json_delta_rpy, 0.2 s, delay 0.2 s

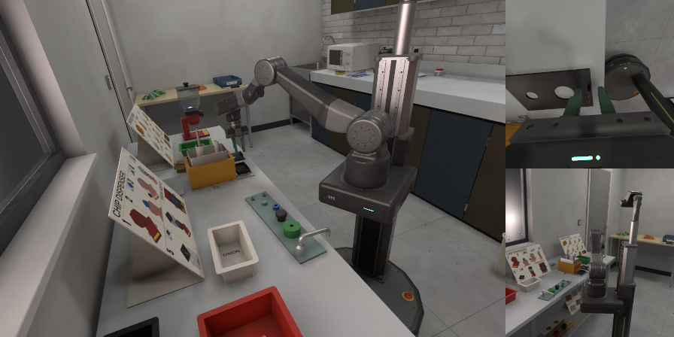R 35 -649 26, 15 27 -95, -87 49 0, 30. Base. Camera 923 271 564, -65 -61 -45, -65 75 -9

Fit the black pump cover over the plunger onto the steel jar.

{"arm": {"grip": 0.00}}
